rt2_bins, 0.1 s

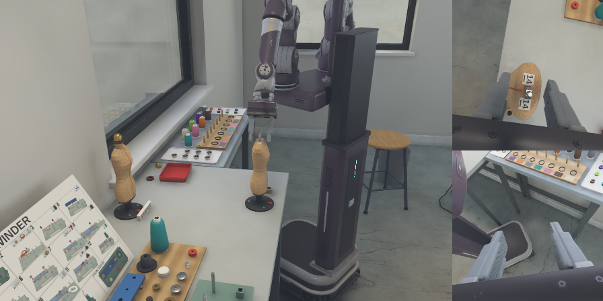R 232 -374 343, 21 73 -65, 96 -28 -2, 60. L -121 547 256, -26 43 -87, 85 52 0, 48. Base. Camera -901 1478 756, 65 -64 -41, -71 -70 -3

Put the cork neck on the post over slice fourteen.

0 128 128 128 128 128 128 91 128 128 129 128 128 128 125 128 128 128
